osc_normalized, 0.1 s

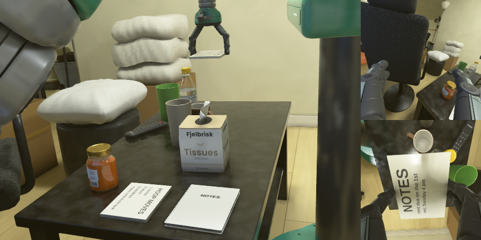R 411 -322 263, 1 -1 -100, 99 -12 1, 106, tips 0 -62 146, 12 61 147, -12 61 147. L 686 522 294, 61 -79 -7, -78 -61 15, 126, tips 0 75 145, 12 -74 147, -12 -74 147. Camera 206 982 418, 24 -93 -29, -97 -22 -9

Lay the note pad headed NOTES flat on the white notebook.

[0.014, 0.142, -0.006, 0.000, 0.000, 0.000, -0.44, 0.000, 0.000, 0.000, 0.000, 0.000, 0.000, 0.000, 0.000, 0.000, 0.000, 0.000, 0.000, 0.000, 0.000, 0.000, -1.00, 0.000, 0.000, 0.000, 0.000, 0.000, 0.000, 0.000, 0.000, 0.000]
